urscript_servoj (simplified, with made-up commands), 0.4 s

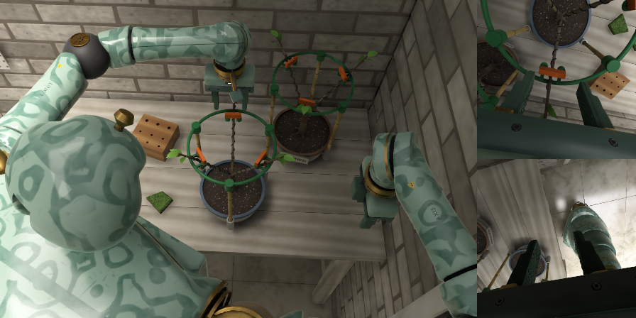R joints 112 66 -105 115 -116 110 -105, 390 -320 416, 0 0 -100, -88 -47 0, 46. L joints 90 16 -87 74 124 -112 -58, 517 70 364, 0 0 -100, -47 88 0, 58. Torso joints 493. Base. Camera -48 -284 1218, 44 26 -86, 51 -86 0
right: servoj([1.9567, 1.1530, -1.8283, 2.0149, -2.0312, 1.9145, -1.8375])
right: rq_move(148)
left: servoj([1.5664, 0.2804, -1.5183, 1.2936, 2.1655, -1.9510, -1.0042])
left: rq_move(121)
set_torso([0.493])
set_base([0.000, 0.000, 0.0000])

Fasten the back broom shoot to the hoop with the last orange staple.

right: servoj([1.9561, 1.1532, -1.8288, 2.0130, -2.0312, 1.9139, -1.8392])
left: servoj([1.6487, 0.4978, -1.5055, 1.4634, 2.2921, -2.0427, -0.9969])
set_base([0.000, 0.000, 0.0001])
